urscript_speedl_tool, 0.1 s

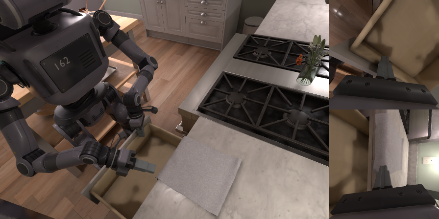R -124 606 269, 88 47 -11, 46 -88 -6, 0. L -209 736 507, 1 98 -20, -4 -20 -98, 0. Camera 1537, -10 74 66, 99 13 0

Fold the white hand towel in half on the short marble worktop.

speedl(in_tool([0.000, 0.000, 0.000, 0.00, 0.00, 0.00]), a=5) # right
rq_move(255) # right
speedl(in_tool([-0.122, -0.071, -0.016, 0.10, -0.03, 0.15]), a=5) # left
rq_move(255) # left
